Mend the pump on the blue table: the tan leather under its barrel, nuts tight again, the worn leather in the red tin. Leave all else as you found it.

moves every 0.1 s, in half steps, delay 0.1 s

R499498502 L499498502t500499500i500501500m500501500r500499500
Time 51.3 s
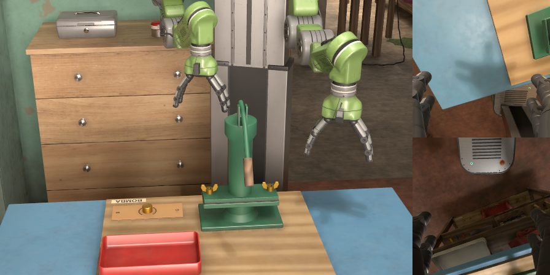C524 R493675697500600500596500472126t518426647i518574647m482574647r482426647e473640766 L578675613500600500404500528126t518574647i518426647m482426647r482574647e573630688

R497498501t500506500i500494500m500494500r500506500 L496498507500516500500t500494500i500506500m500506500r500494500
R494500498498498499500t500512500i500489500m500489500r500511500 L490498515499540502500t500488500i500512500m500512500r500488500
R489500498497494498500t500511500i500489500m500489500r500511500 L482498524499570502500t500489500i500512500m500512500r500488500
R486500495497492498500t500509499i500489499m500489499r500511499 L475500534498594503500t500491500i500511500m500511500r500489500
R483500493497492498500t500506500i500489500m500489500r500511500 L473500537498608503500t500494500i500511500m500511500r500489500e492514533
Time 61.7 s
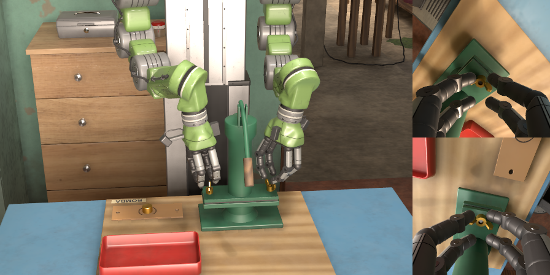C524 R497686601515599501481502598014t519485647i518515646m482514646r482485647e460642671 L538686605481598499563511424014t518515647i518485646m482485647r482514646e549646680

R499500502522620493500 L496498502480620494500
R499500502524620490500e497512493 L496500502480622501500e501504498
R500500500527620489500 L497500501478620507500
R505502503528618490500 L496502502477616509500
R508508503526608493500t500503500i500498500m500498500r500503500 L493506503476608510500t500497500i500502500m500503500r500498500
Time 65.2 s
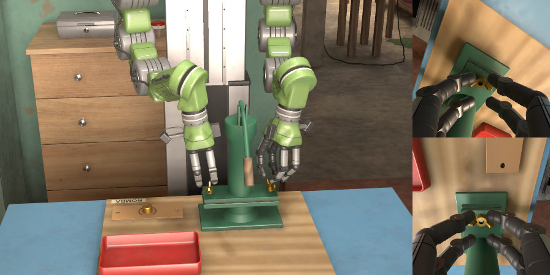C524 R497686602515599501514497599014t519485646i518515647m482515646r482485646e460644671 L538686605485599499536505407014t519515646i518485646m482485647r482515646e548647679

R499500502524620490500 L497500501480622501500
R502500501525620488500 L497500501478620507500
R504504501528618490500 L496502502476616510500
R508504503529606493500 L492504502476606510500
R506502502517566497500 L494502501486568507500
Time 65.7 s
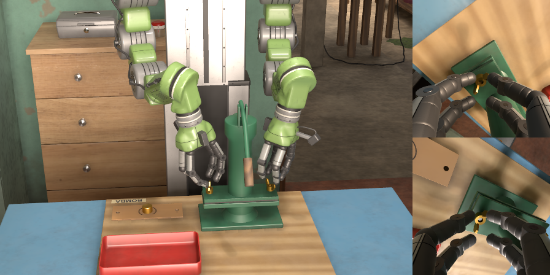C524 R498687602525597502588477543014t519485646i518515647m482515646r482485646e459648671 L537686605480598498443487419014t519515646i518485646m482485647r482515647e548650679

R502500504506526499500 L499500502493526503500
Re503532485
L498498503500500500500
R499498502
hold
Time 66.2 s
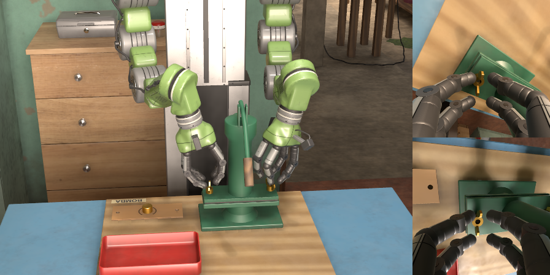C524 R498687602526596502596474513014t519485646i518515647m482515646r482485646e459650671 L537687605477597498422480441014t519515646i518485646m482485647r482515647e549652678

R500502500500502500500t499502500i500497500m500498500r500502500 L499502502500500500500t500498500i500502500m500504499r500497500
R500514500503510499500t499504500i500495500m500495500r500504500 L501516503497510501500t500496500i500504500m500506499r500495500
R501526503504512501500t500504500i500495500r500504500 L501528503496512502500t500496500m500506500
R501522503496484499500t500504500i500495500m500495500r500505500 L501520503504484498500t500496500i500504500m500505500r500495500
R501508503484448502500t500504500i500499500m500495500r500505500 L499508502512448493500t500495500i500504500m500499500r500495500
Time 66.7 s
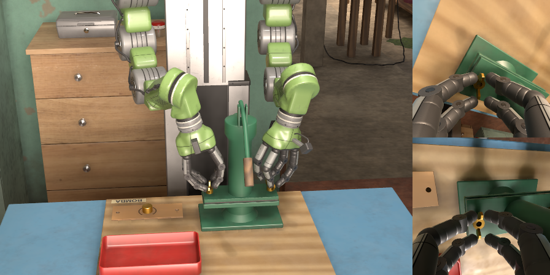C524 R498690602526596502596473507007t518488646i518511647m482511647r482488646e459652671 L537690605476597498419479445008t519512646i518488646m482489646r482511647e549655679

R499500502478414504500t500504500m500495500r500499500 L496500502518414491500t500501500i500504500r500495500
R501500503473394508500t500504500m500495500r500499500 L496500502521392490500t500501500i500504500r500495500
R503498502473384511500t500501500i500497499m500499499r500503499 L499498502523384491500i500504500
R503498502475382512500t500502499i500491497m500495497r500509497 L499498502521382495500t500495499i500502499m500504499r500497499
R502498501477382509500t500506497i500485494m500490495r500516494 L501498503519382501500t500490496i500507496m500511496r500492495
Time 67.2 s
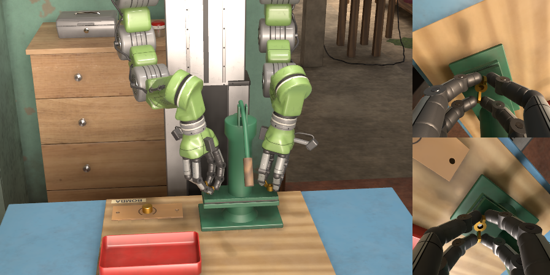C524 R499691602519598502556488582002t518493646i518512647m482506646r482487647e460647671 L536691605485599499490498401004t519513647i518494646m482487647r482505647e547649680

R501498503479382505500t500510495i500482492m500485492r500519492 L501500503518380505500t500486494i500512493m500517493r500486492
R501498503480382501500m500485492 L502500504519382511500i500514493m500517492r500484491
R499498502481382497500i500485493r500516492 L502498504522382515500m500515493
R499496502481380489500e491482506 L502498504525382517500e505488503
R499498502478380485500 L502498504526382515500
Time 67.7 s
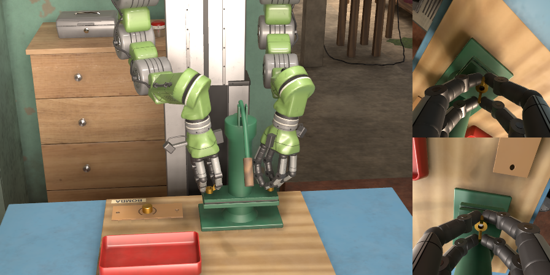C524 R499691602515599501465504593000t518494646i518509646m482505645r482490647e461644671 L536691604480598498575514436000t519510646i518495645m482490646r482505646e548645681

R498498503475382483500 L499498504529384510500
R498498503474386485500e492502504 L499498504530386506500m500516493r500486493e502486501
R499498502475396488500 L498498503528396502500
R501494503478412493500t500508496i500489495m500490495r500513494 L497496505524414497500t500491496i500511494m500513495r500491496e498498496
R501480503486452495500t500503499i500496499m500497499r500505499 L497482505514452497500t500497499i500504498m500505498r500497499
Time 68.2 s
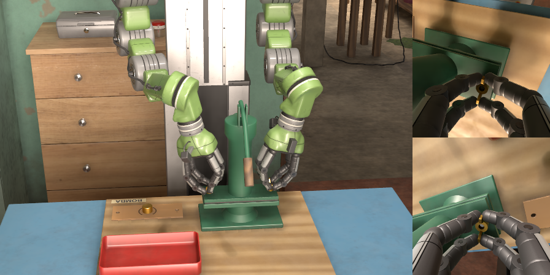C524 R498691602525597502404525515000t518493646i518509646m482504645r482490647e458642673 L537691604475597497590524535000t518511647i518495646m482489646r482503645e549641683

R501468503498496499500t500499500i500500499m500501501r500500501 L498470503503496502500t500501500i500499500m500499500r500501500e499498490
R496466502511548502500t500498500i500500499m500501500r500499500e501492496 L502468504488550504500t500501500i500499500r500501500e503504488
R492476504522590507500t500497500i500501499m500501499r500497499 L507476504476592503500t500502500i500497500m500498500r500501499
R492492504528614512500t500494500i500506500m500507500r500494499 L508492503471612500500t500505500i500491500m500495500r500508500
R497498501527618513500t500494500m500508501r500496500 L506498499472616495500t500503500i500492501m500497500r500509501
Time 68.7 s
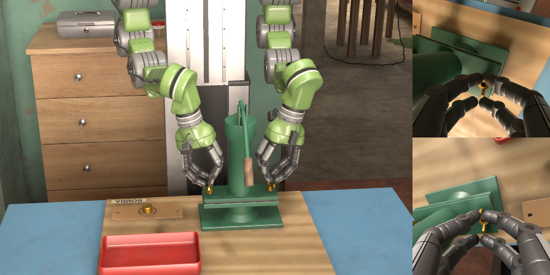C524 R498686602525597502407523527002t519492646i518510646m482506645r482489647e458641673 L537686605475597498594525523002t518512647i518494646m482488646r482505645e549642682

R500502500524620514500t500495500m500507501r500497500 L501500498472618491500t500502500i500493501
R500500500522620515500 L500500500473620487500r500505501
R499498502519620511500m500502501 L498498503474620485500
R499498504519622503500 L497498505477622484500r500502501e492502497
R499498504519622496500 L498496503479620488500
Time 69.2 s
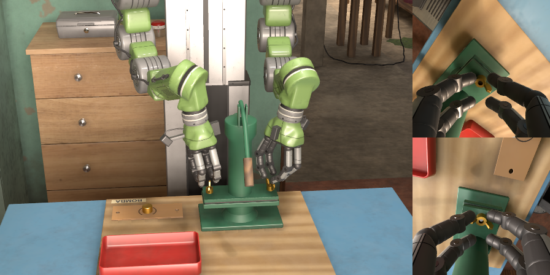C524 R497686601515599501480502598014t519485646i518515646m482514646r482485647e460644670 L538686605481598499564511424014t518515647i518485646m482485646r482514646e549648679

R499498502522620493500m500501500 L498498503482620495500e496494499
R500500500524620490500e493518496 L497498501480622501500e499492497
R500500500527620489500 L496502502479620505500
R503502502527616492500 L494502501476616510500
R508506503526606493500t500502500i500498500m500497500r500503500 L493506503476608510500t500497500i500502500m500502500r500497500
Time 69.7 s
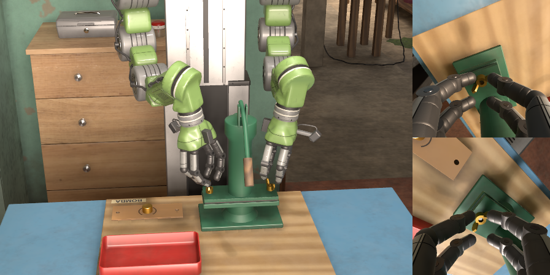C524 R497686602523597502577481561014t519485646i518515646m482515647r482485646e459649670 L538686605483599499461492408014t518515647i518485646m482485646r482516647e548647679

R505520503519576496500t500504500i500496500m500495500r500505500 L496520502483578508500t500494500i500505500m500504500r500495500
R501530503511538498500 L499530502489540505500r500495500
R499522502497490501500t500504500i500496500m500495500r500505500e500508500 L499522502503490499500t500494500i500505500m500504500r500495500e498522499
R501508503486448500500t500504500i500496500m500495500r500500499e503496499 L499508502513446495500t500500499i500505500m500499500r500494500
R501500503478414504500t500504500i500501500m500495500r500499500e504486501 L496500502518412491500i500505500m500499500r500494500e497494498
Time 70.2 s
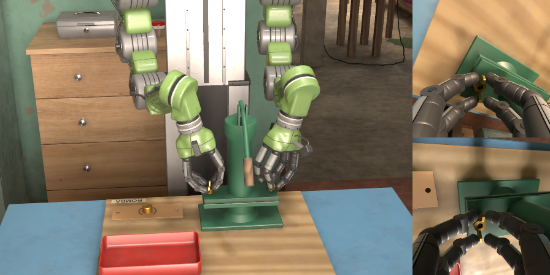C524 R498691602526596502596474512007t519489646i518513646m482511647r482489647e459655670 L537691605477597498421480441005t518511647i518490647m482488646r482511647e549654679

R502498501473394508500t500504500i500501500m500495500r500499500 L498500503521394490500i500505500r500495500
R503500502473384511500t500501500i500498499m500499499r500501499 L498498503521384490500t500492498i500505498m500507498r500495497
R503498502475382512500t500502498i500491497m500495497r500507497 L499498502521382495500t500487496i500509495m500514495r500490494
R501498503477382509500t500505497i500486495m500490495r500514495 L501498503519380501500t500484494i500513492m500518493r500486492
R501498503479382505500t500509495i500482492m500485492r500518492 L501498503519380508500i500515491m500515493r500486492
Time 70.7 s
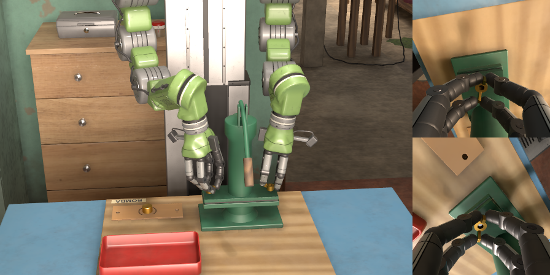C524 R499691602517599502537492592001t519494645i518511646m482505646r482488646e461649670 L536691604486599499511500401000t518509647i518494646m482489646r482505646e547648680

R501496503480382501500i500484493r500516493 L502498504521382512500t500488495
R499496502479380495500i500486494 L502498504522382515500i500515492
R499496502479380488500m500486493 L502498504524382514500
R499496502478382485500 L501498506527384513500
R498498503477382484500e494498501 L499498504528384512500e503486502
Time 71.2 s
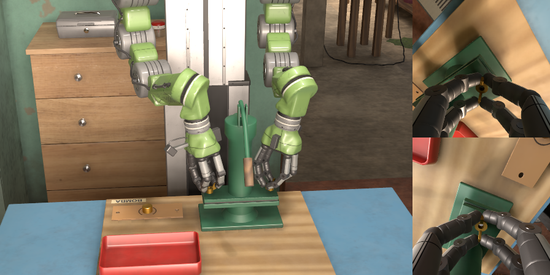C524 R499691602517598501445508583000t519494645i518509646m482505645r482489646e460646671 L537691604478598498587519454000t518509647i518494646m482490646r482505645e549644682

R499498502474384485500 L499498504529384507500m500515493r500488494
R499498502475396488500 L498498503528394502500e499498497
R501494503477412492500t500507497i500489496m500490495r500511495 L497496505524412497500t500490496i500512494m500512496r500492497
R501480503486452495500t500502499i500496499m500497499r500504499 L498482503514452497500t500497498i500504498m500504498r500497499e498498492
R501468503498496499500t500499500i500500499m500501501r500499500 L498470503503496502500t500501500i500499500m500499500r500501501e501498488
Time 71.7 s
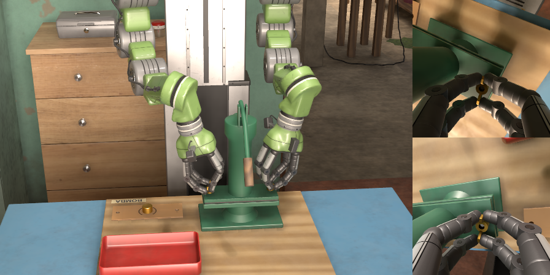C524 R498691602526596503404526495001t519494646i518510647m482504645r482489646e458645672 L537691605477597498582521553000t518510647i518494646m482489646r482504644e549641683

R496466502512550503500i500500499m500501500e501476498 L503468502488550504500i500499500r500501500
R492476504522590507500t500498500i500501499m500501499r500497500e502478497 L507476504475590505500t500502500i500497501m500498500r500501499
R492494504527612511500t500493500i500505500m500508500r500495500e505498496 L507492504471612500500t500505499i500492500m500494500r500507500e503510495
R497500501527618513500t500493501i500504501m500509501r500497500 L504500501472618495500i500492500m500495500r500508501
R499498497524620514500t500494501 L501498498473620489500t501503500m500498501r500507502
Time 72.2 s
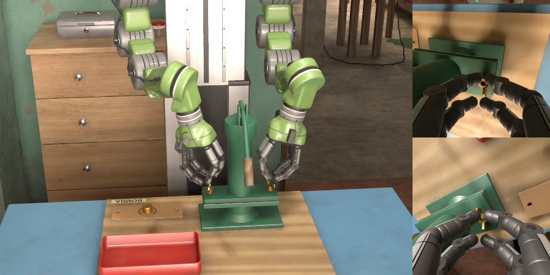C524 R497686602522598501419517556007t519489645i518513646m482509645r482486646e459643671 L538686605475597498596525490008t518513647i518490646m482486646r482509645e549643681

R500500500522620515500m500504501 L500500500473618487500r500505502
R498500503519620511500i500501500 L499498502474620485500r500503501
R499498504518620505500e503506495 L498498503478620485500e493510493
R499498504519622496500e501498498 L497498505481620489500e495500497
R499498502522622493500m500501500 L498498503480622494500
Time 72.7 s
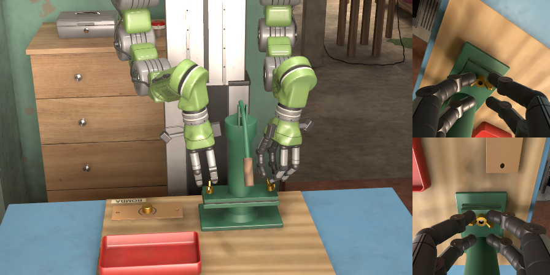C524 R497686602514599501502499600013t519485646i518515646m482514646r482485646e461645670 L538686605484599499546507411014t519516647i518485646m482485647r482515647e548647679

R499500502524620490500 L496498502480620501500e500504500
R502500501525620488500 L497500501478620507500
R504502501528618490500 L496504502476618510500
R508504503527606492500 L493502500476608510500
R505504503518568495500 L494502501486568507500
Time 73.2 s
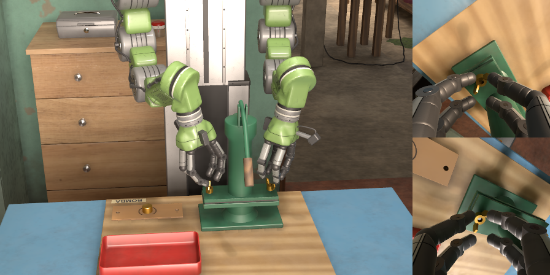C524 R498686602524597502588477543014t519485646i518515646m482515646r482485646e459650670 L537686605481598498443487419014t519515647i518485646m482485647r482515647e548649679

L498500503493526503500
R499498502
hold
R499502502500502500500t500502500i500498500m500498500r500502500 L499502502500502500500t500497500i500502501m500503500r500497500
R499516502502510501500t500505500i500496500m500496500r500504500 L499516502499510502500t500494500i500504501m500506500r500495500
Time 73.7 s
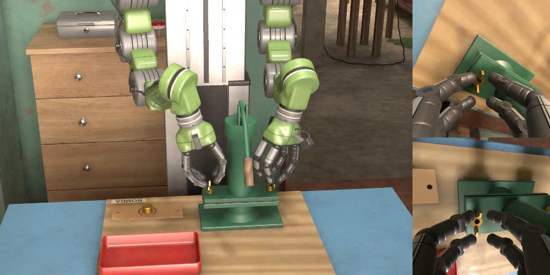C524 R499687602527596502595473513014t519485646i518515646m482515646r482485646e459652670 L537687605477597498422480441014t519515647i518485646m482485647r482515647e549651679

R499528502504512501500i500496500m500496500 L500528500496512502500i500504500r500495500
R501522503497484501500t500505500i500495500m500495500r500504500 L500520500503484499500t500494500i500506500m500506500r500495500
R500506500484448502500t500505500i500498500m500495500r500499500 L499508502512446493500t500499500i500506500m500501500r500495500
R501500503476414503500t500505500i500501500m500495500 L498500503518414491500i500505500m500500499r500495500
R501500503473394508500t500504500i500501500m500495500r500499500 L498500503522394488500t500497499i500502499m500504499r500498499
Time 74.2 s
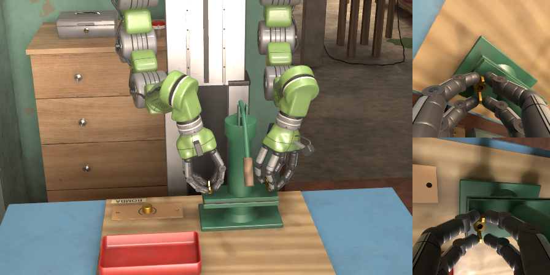C524 R499691602526597502593474525003t519492646i518511647m482510647r482488647e459654670 L537691605478598498429483431003t519509647i518491647m482490647r482509647e549653679

R501498503473386511500t500501500i500497499m500499500r500502500 L498498503523384491500t500491497i500507496m500511496r500494497
R503498502475382512500t500503498i500489496m500494497r500509497 L499498502521382495500t500486494i500512493m500517493r500489494
R502498501477380509500t500507496i500483494m500489494r500516494 L501500503519380501500t500486494i500516492m500518492r500484492
R501498503479382505500t500510494i500481492m500486492r500517492 L501498503517382507500
R501498503480382501500i500484493m500488493r500515493 L502498504519382511500m500516492
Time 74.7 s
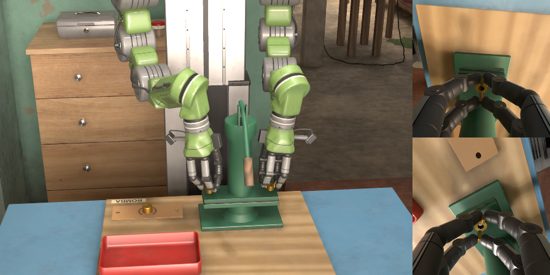C524 R499691602516599502527494596000t519495646i518511646m482505645r482488646e461648670 L536691605485599499522502403000t519508647i518493646m482492647r482507646e547647680

R501498503481382497500 L502498504522382515500
R499496502481382489500m500488494 L502498504526382515500
R498498503478382485500e488486507 L502498504527384513500e506496502
R498498503475382483500 L499498504529384510500
R498498503474384485500 L499498504530386506500e501500498
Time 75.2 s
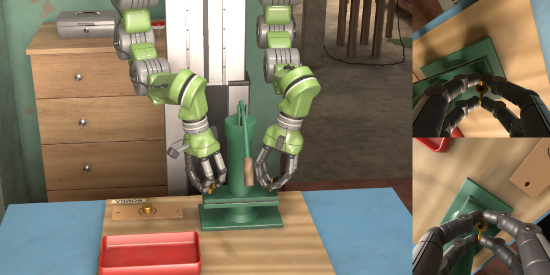C524 R499691602519598502429513569000t519495646i518510646m482504645r482489646e460645672 L537691604476597498594523474000t519508647i518493647m482491647r482506645e549642682

R499498502475394488500 L498498503528396502500i500517491m500517492r500487494e499504497
R501494503478414493500t500508496i500489496m500492496r500511495 L498496503524414497500t500490495i500513493m500513494r500491496
R501480503486452495500t500503499i500496499m500497499r500504499 L498484503514452497500t500497498i500504498m500505498r500497499e498494492
R501468503498496499500t500499500i500500499m500501501r500499500 L498470503502496501500t500501500i500499500m500501500r500501501e501498488
R496466502512550503500i500500499m500501500e501490496 L503468502488548504500t500501500i500499500m500499500r500501500e503506488
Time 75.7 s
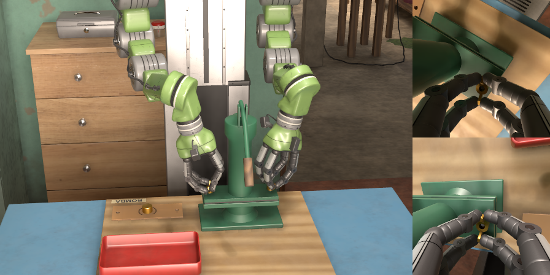C524 R499690602526596503404526493001t519494646i518511647m482505645r482489646e458642673 L537690605477597498582520554000t519509647i518493647m482490647r482506645e549642683

R492476504522590507500t500498500i500501499m500501499r500497500 L509476504478590504500t500502500i500497500m500498500r500501499
R492492504527612511500t500492500i500506500m500507500r500494500 L508492506473612501500t500505500i500494500m500495500r500505500
R496498499527618513500i500504500m500508501r500496500 L504496501470618494500t500506500i500493500m500495500r500507501
R498500499524620514500t499494501m500508502r500498501 L501500498471618490500r500507502
R500500500522622515500i500501501 L500500500473620487500
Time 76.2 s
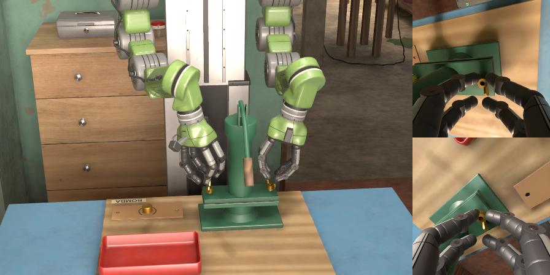C524 R497686602521598502425515565010t519488646i518514646m482510645r482485646e459642671 L538685605475597498595524480009t519514647i518488646m482487647r482510645e549645681

R499498502519622511500t500498501r500501500e507504493 L498498503476620486500e493506493
R499498504518620505500t500499500 L497498505478620485500t500500499r500501500e491492499
R499498504518620498500e502506497 L496498502479620488500e494492498
R499500502520620492500 L496500502480620494500
R499500502525620488500e497510498 L497498501480622501500e500504500
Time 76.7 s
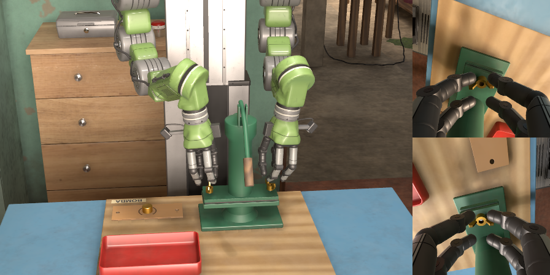C524 R497686602515599501524495597015t518485647i518516647m482515647r482485646e460645670 L538686605485599499525503403015t519516646i518485646m482485647r482515647e548646679

R502500501528620487500 L497500501478620507500
R504502501528618490500 L496502502476618510500
R508508503526608493500t500503500i500497500m500497500r500502500 L493508503476610510500t500498500i500502500m500504500r500497500
R505518503519576496500t500505500i500494500m500495500r500505500 L496518502483578508500t500496500i500505500m500506500r500495500
R502530504510538499500t500505500 L499528502491538503500
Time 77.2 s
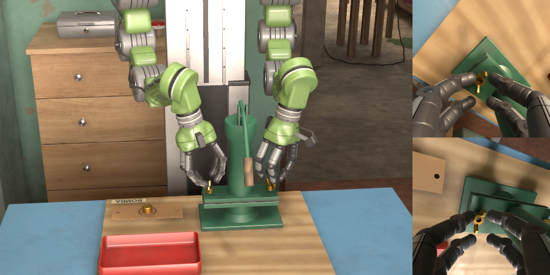C524 R499687602526596502595474517012t518486647i518514647m482514647r482486646e459651670 L537687605478597498424481438013t519515646i518486646m482487647r482514647e549652679

R499522502497490501500t500505500i500494500m500495500r500502500 L499522502503488499500t500496500i500505500m500506499r500495500
R499508502487448501500t500505500i500499500m500495500r500499500 L497508501512448496500t500496500i500505500m500506499r500495500
R499500502478414504500t500505500m500495500 L496500502518414491500t500501500i500505500m500501499r500495500
R501500503473394508500t500501499i500495498m500498499r500503499e507504493 L496498502522392488500i500505500r500498500
R502498501472384510500t500504497i500487495m500493496r500511496 L498498503521382490500t500496499i500505498m500508497r500494497
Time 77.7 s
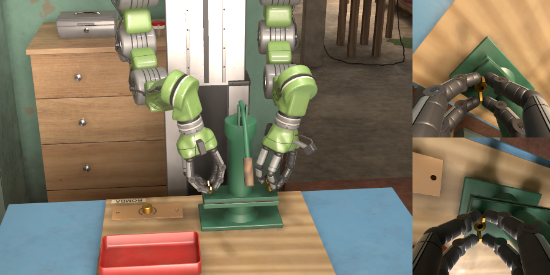C524 R499691602524597502584479550002t518494647i518513648m482506647r482486647e459652670 L537691605482598499450489414003t519512647i518493647m482490647r482508647e548650680

R502498501476382510500t500508495i500481492m500488493r500517493 L499500502521380495500t500489496i500510494m500515494r500490495
R502498501477380509500t500510495i500482492m500486493r500518492 L499500502519380501500t500486494i500513492m500520491r500486492
R502498501478380507500r500515493 L501498503518382505500t500488495i500514492m500518492r500485493
R501498503480382501500 L502498501519382511500
R501498503480382494500 L503498502522382515500t500490496r500485493
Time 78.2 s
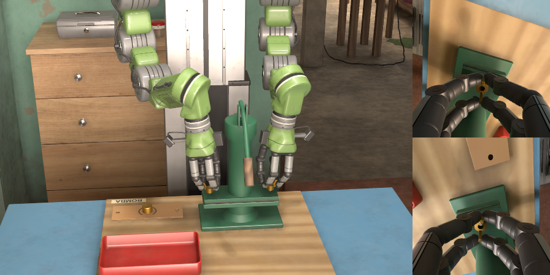C524 R499691602515599502506498600000t519494645i518509647m482505645r482490646e461648670 L536691605484599499542506410000t519510646i518495646m482492646r482507646e548646681

R499498502479382488500i500484493 L503498502523384516500e507486504
R499498502478382485500 L502498504527384513500
R499498502477382484500 L501498503529384510500e503498499
R499498502474384485500 L501498503530386506500e502508497
R501498503475396488500 L501500503529396500500t500489495m500518491r500487494
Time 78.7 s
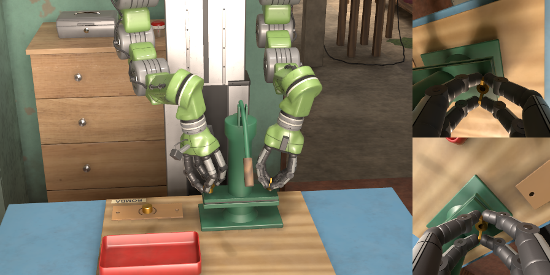C524 R498691602522598502416518552000t519494646i518509646m482505645r482490646e459645672 L537691605474597498597525496000t518510646i518494646m482491647r482506645e549642682

R501496503478412493500t500508496i500489495m500491495r500511495 L499498504524412497500t500491496i500511495m500514494r500491496e498496496
R501482503486452495500t500503499i500496499m500497499r500504499 L499484504514450497500t500497499i500504498m500505498r500497499
R501468503498496499500t500499500i500500499m500501501r500501500 L501472503504496501500t500501500i500499500m500501500r500501501
R498466503511548502500i500500499m500502501r500499500 L505470503489550505500t500502500m500499500r500501500
R494476506522590507500t500498500i500501499m500501500r500497500 L509478504475590505500t500503500i500497500m500498499r500501499
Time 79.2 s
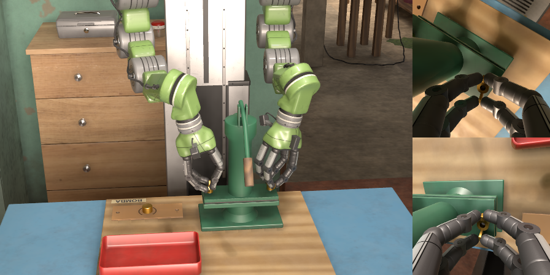C524 R498688601526596503404526496001t519493646i518510647m482506646r482490647e458643672 L537688605477597498583521552000t518510647i518495646m482490647r482507646e549641682

R492492504527612511500t500494500i500506500m500507500r500494500 L507492504471610500500t500505500i500492501m500493500r500506500
R496498499527618513500t500493500m500508500 L503498502470616494500t500503500i500492501r500507501
R498502499524620514500m500507501r500498500 L500500500472620488500m500496500r500506501
R500500500522622515500 L500500500473620487500i500496500r500504501
R499498502520622509500m500502501 L499498502476620486500i500498500
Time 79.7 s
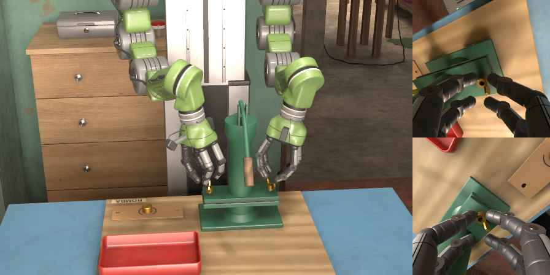C524 R497686602519598501441510580012t519486646i518514646m482513646r482485646e460644671 L538686605477597498589520459012t518515647i518487647m482485647r482513646e549645681

R499498504519620503500 L498498503478620485500e493502496
R499498504520620499500m500501500 L498498503479622488500e494494498
R498500503522620493500 L496498502480620494500
R499500502524620490500e496516495 L496498502480620501500e501506498
R502500501525620488500 L497498501478620507500
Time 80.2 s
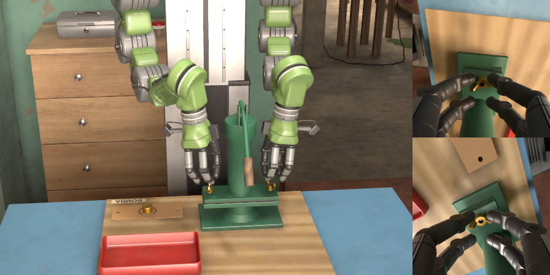C524 R497686602518598501544491589014t519485646i518515646m482515646r482485646e460650669 L538686605486599499503499400014t518515647i518485647m482485647r482515647e548647679

R504502501528616490500 L496502502476618510500
R508504503527606492500 L492506502476608510500
R506502502517568497500 L494504501486568507500
hold
R499500502503504499500
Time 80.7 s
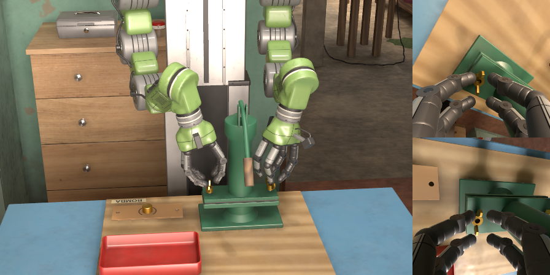C524 R499686602526596501595474515014t519485646i518515646m482515646r482485646e459655669 L537686605477597498423481439014t518515647i518485647m482485647r482515647e549651679

hold
hold
R501514503502508501500t500502500i500498500m500498500r500502500 L499514502497510501500t500497500i500503500m500503500r500497500
R501528503503512499500t500504500i500496500m500495500r500505500 L499528502496514502500t500495500i500505500m500505500r500495500
R499524502496486499500 L499522502503486499500t500495500m500505500
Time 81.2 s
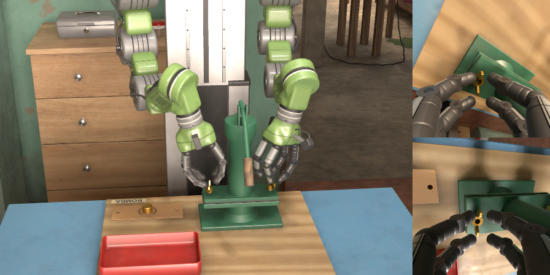C524 R499689602526596502596474509012t519486646i518514646m482514646r482486646e459657669 L537689605477597499419480444012t518514647i518486647m482486647r482514647e549653679

R499508502484448502500t500504500i500496500m500495500r500505500 L499508502512448493500t500495500i500505500m500506500r500495500
R501500503478414504500t500504501i500495500m500495500r500499500 L498500503518414491500t500500499i500505500m500501500r500495500
R501498503473394508500i500501500m500495500r500499500 L498498503521392490500t500501500i500505500r500495500
R501498503473386511500t500504500i500501500m500495500 L499500502521384490500t500498500i500501500m500503499r500499500
R501498503475382512500t500502499i500495498m500498499r500505498 L499500502521380495500t500492498i500506497m500510497r500494497
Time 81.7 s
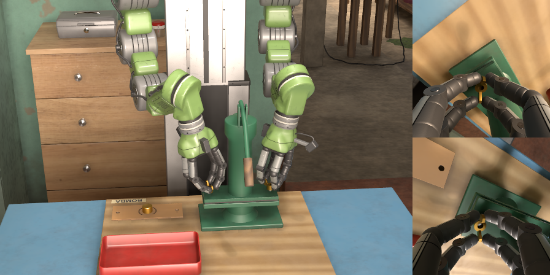C524 R499691602523597502578481559004t519492647i518512647m482507647r482487647e460655669 L536690605482598498459491409004t518512647i518493647m482488647r482507647e548651680

R502498501477382509500t500504497i500489496m500494496r500512496 L499500502519382501500t500487495i500511494m500516493r500489494
R502498501479380505500t500507496i500483493m500489494r500517493 L501498503520382506500t500487494i500515492m500518492r500484492
R501498503480380501500t500509495i500483492m500486492r500518492 L501498503521382512500
R499498502479382495500i500484493r500516493 L502498504522382515500r500485492
R499498502481382489500i500485494r500515493 L502498504524382514500e507488504
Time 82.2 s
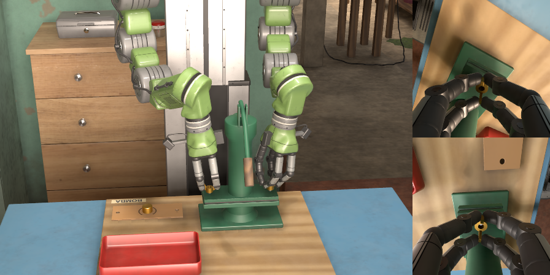C524 R499691602514599502484501599000t519494645i518509646m482505645r482490646e461649670 L536691605482598499560510421000t518509646i518494646m482491647r482506646e548644681

R498496503478382485500m500486493 L501498503527382513500
R498498503477382484500 L501498503528384509500e504500501
R498498503474386485500 L499498504530386506500
R499498502475396488500 L498498503529396500500m500517492r500488495e499500494
R501494503477412492500t500507497i500489496m500490496r500512495 L498496503524412497500t500491496i500511494m500513494r500491496
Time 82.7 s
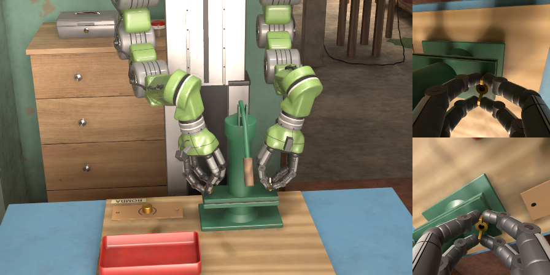C524 R498691602524597502408522533000t519494646i518509646m482505645r482490646e459647672 L537691605474597497595526517000t518509647i518494646m482490647r482505645e549642683

R501482503486450495500t500503499i500496499m500497499r500504499 L498482503514452497500t500497499i500504498m500505498r500497499e498496492
R501468503498496499500t500499500i500500499m500501500r500499500 L498470503503496502500t500501500i500499500m500500501r500501500e501498488
R496466502512550503500i500500499m500501500 L503468502488550504500t500502500i500499500m500499500r500501500
R492476504522590507500t500497500i500501499m500501500r500498500 L508476503476590503500i500497500m500498499r500501499
R492494504527612511500t500493500i500505500m500508501r500495500 L509492504471612500500t500505500i500492501m500494500r500506501
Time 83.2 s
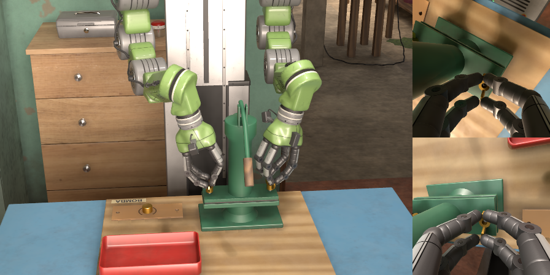C524 R498686602526597502405525517001t519493646i518510646m482506645r482489646e458645671 L537686605475597498591524533001t518511647i518493646m482490647r482506645e549643682

R496498499526618515500m500508501r500496500 L504498501470618494500m500495500r500507502
R498500499525620517500t500495501m500507501 L502500501471620490500i500494501r500507502
R500498500522620515500 L500500500473620487500i500497500
R501500503519622508500e506504494 L499498502477620484500e494506491
R499498504518622502500m500501500 L496498502478620485500t501500500e493494496
